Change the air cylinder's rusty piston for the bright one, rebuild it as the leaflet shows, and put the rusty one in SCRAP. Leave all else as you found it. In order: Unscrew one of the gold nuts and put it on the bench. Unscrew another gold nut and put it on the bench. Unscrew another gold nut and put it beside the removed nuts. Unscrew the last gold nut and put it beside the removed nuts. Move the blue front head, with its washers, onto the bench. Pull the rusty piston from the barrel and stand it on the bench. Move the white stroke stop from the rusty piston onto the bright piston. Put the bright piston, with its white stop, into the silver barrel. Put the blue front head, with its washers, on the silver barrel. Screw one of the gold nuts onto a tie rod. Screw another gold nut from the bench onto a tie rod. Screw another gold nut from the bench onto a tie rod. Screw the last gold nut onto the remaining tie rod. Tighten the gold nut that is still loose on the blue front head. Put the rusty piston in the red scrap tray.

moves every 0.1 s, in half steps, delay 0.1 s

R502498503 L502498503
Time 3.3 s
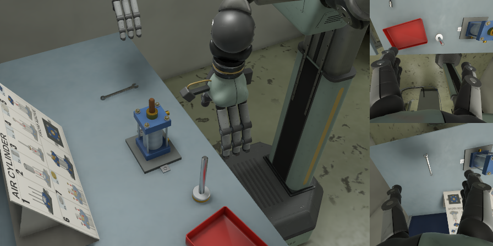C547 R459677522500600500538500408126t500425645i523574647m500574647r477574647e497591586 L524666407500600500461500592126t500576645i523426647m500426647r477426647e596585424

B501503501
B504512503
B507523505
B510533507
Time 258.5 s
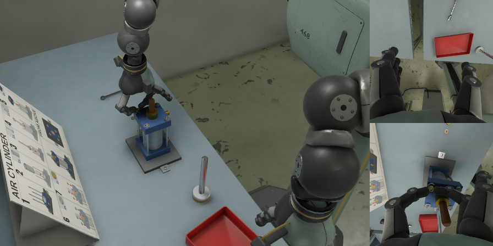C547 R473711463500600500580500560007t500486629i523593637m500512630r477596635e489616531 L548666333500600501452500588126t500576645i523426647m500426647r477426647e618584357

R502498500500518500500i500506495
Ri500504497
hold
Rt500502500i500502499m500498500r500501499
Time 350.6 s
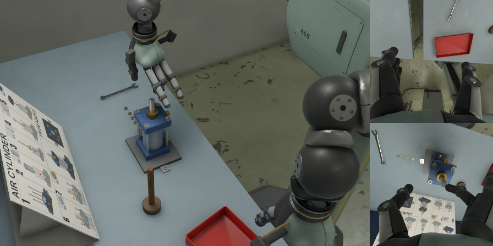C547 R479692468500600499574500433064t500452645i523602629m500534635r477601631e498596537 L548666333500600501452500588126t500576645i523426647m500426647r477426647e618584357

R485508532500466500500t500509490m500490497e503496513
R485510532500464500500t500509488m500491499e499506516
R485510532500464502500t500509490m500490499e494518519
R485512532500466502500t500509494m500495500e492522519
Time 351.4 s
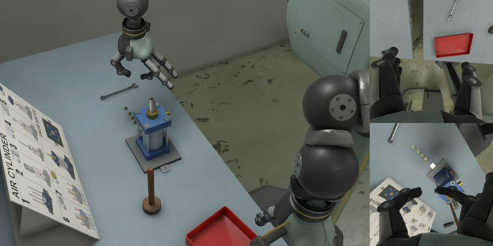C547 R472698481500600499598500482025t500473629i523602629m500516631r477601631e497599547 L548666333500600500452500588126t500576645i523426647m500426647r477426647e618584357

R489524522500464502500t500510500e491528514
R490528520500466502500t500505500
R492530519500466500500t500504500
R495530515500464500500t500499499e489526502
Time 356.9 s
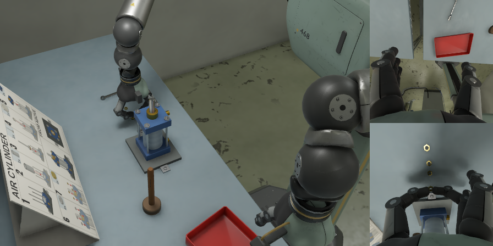C547 R468740488503600502587497549004t500487629i523578645m500509631r477578645e489631547 L547666333500600500452500588126t500576645i523426647m500426647r477426647e618585357

R504406501500498502500
R502398500e512448513
R502396500e513444507
R503404496e513440495
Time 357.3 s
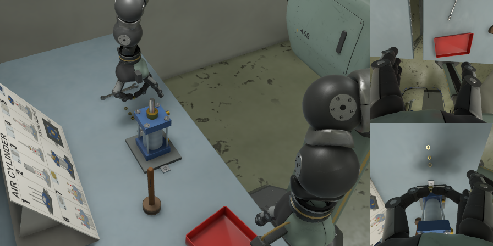C547 R468720488502600501587498550004t500487629i523577645m500509631r477578645e491621552 L548666333500600501452500588126t500576645i523426647m500426647r477426647e618585357

R504414491500498500500e515440489
R508426479e513440476
R513440468e509450465
R517454455e503466456
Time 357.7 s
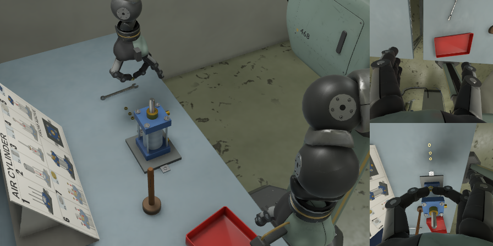C547 R469701486501600501586498550004t500487629i523577645m500509631r477578645e495608551 L548666333500600500452500588126t500576645i523426647m500426647r477426647e618585357

R522468443500498500500e498478449
R525482430
R527492420
R531498417498498502500
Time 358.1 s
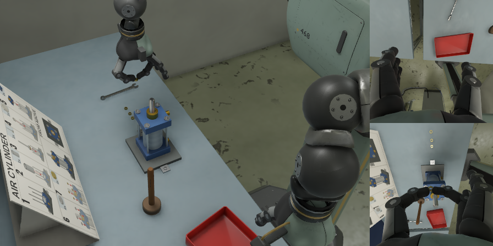C547 R473694473501600501586498551004t500487629i523577645m500509631r477578645e495602540 L548666333500600500452500588126t500576645i523426647m500426647r477426647e618584357

R529500420
R523508437
R520518451
R515532466
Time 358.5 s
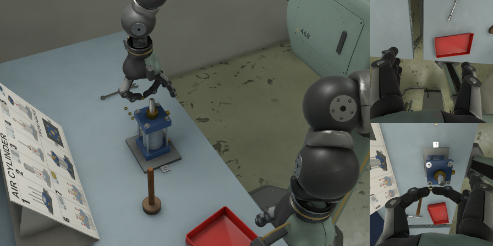C547 R478694456501600500586499552004t500487629i523577645m500509631r477578645e494603525 L548666333500600501452500588126t500576645i523426647m500426647r477426647e618584357

R509540477
R504546491e494520478
R503542496
R502524502
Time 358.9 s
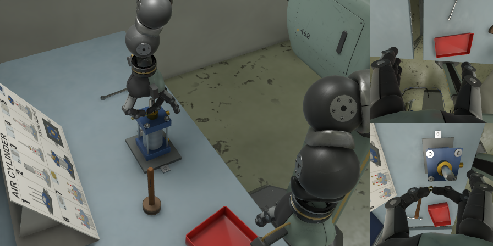C547 R480703450501600500586499552004t500487629i523577645m500509631r477578645e493607519 L548666333500600501452500588126t500576645i523426647m500426647r477426647e618584357

R501506504
R503500505
hold
hold
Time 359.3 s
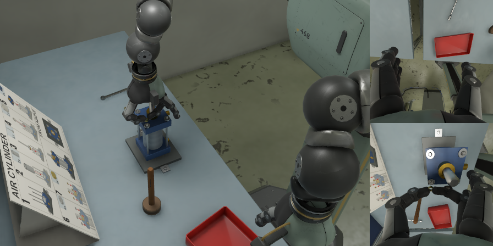C547 R480706449501600500586499552004t500487629i523577645m500509631r477578645e492608518 L548666333500600501452500588126t500576645i523426647m500426647r477426647e618584357

R500498502500498502500
hold
R502498502500500500500
hold
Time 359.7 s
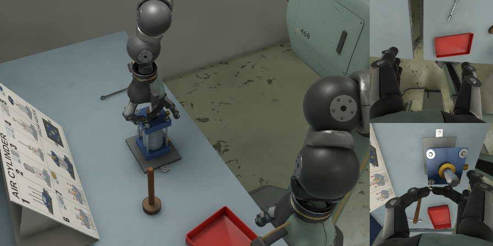C547 R480706449500600500585500552004t500487629i523577645m500509631r477578645e492608518 L548666333500600501452500588126t500576645i523426647m500426647r477426647e618584357

R501504504
R501508506
R501510506
R501510504
R502508502
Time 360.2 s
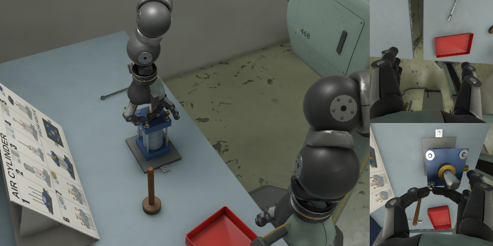C547 R480708450500600500585500552004t500487629i523577645m500509631r477578645e492609518 L548666333500600501452500588126t500576645i523426647m500426647r477426647e618584357

R502506502
R502504502
R502504502
hold
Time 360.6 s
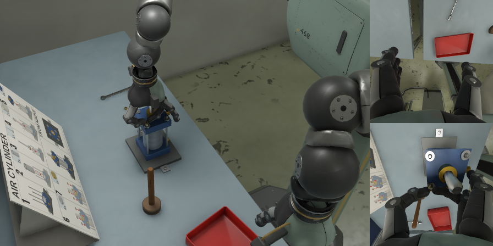C547 R480710450500600500585500552004t500487629i523577645m500509631r477578645e492610518 L548666333500600501452500588126t500576645i523426647m500426647r477426647e618584357

R501502504
hold
hold
hold
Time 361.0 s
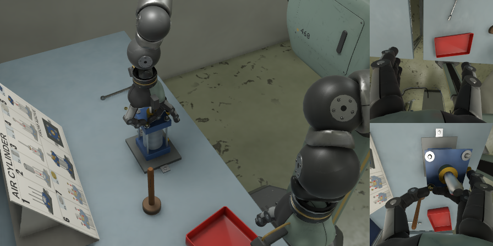C547 R480710450500600500585500552004t500488629i523577645m500509631r477578645e491611518 L548666333500600501452500588126t500576645i523426647m500426647r477426647e618584357

Rt500507496i500501500m500489493
R500498502500508500500m500488493
R500498502500546500500t500508495
R502498502500588500500i500499500m500487492
R502498502500606500500e493522503
